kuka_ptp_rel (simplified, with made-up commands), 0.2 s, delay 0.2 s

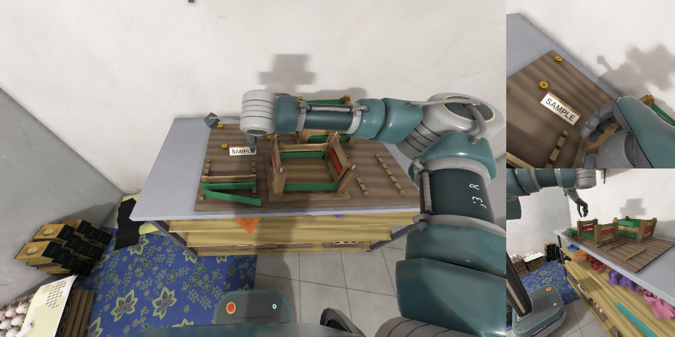R joints 96 33 -93 114 55 -84 83, 540 -28 976, 5 -1 -100, 100 0 5, 16, tips 15 31 124, 24 61 125, 7 63 125, -10 40 66, -21 39 60. Torso joints 640. Base. Camera 130 -28 1357, 63 0 -77, -2 -100 -2

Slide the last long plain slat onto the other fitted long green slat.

PTP_REL {A1 -3.22, A2 -5.15, A3 -2.22, A4 -1.43, A5 -3.88, A6 -0.78, A7 4.47}
SET_torso({t1 1.9})
